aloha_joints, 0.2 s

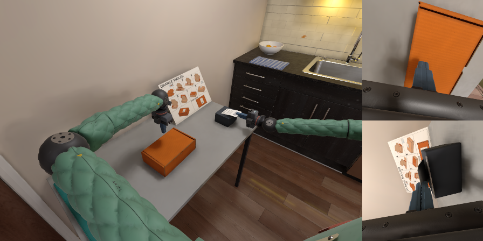R joints 51 66 -73 101 -58 -17 41, 886 -396 96, 92 38 -9, -8 -3 -100, 0. L joints 97 30 -106 84 -83 78 -11, 893 119 150, 0 0 -100, -90 -44 0, 0. Torso joints 671. Base. Camera 130 330 816, 73 -31 -61, -41 -91 -4
[1.687, 0.532, -1.849, 1.470, -1.450, 1.358, -0.199, 0.00, 0.894, 1.148, -1.280, 1.762, -1.014, -0.297, 0.718, 0.00, 0.671, 0.000, 0.000, 0.000]

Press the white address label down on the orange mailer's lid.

[1.687, 0.532, -1.849, 1.471, -1.450, 1.358, -0.199, 0.00, 0.989, 1.193, -1.368, 1.850, -0.857, -0.328, 0.594, 0.00, 0.671, 0.000, 0.000, 0.000]
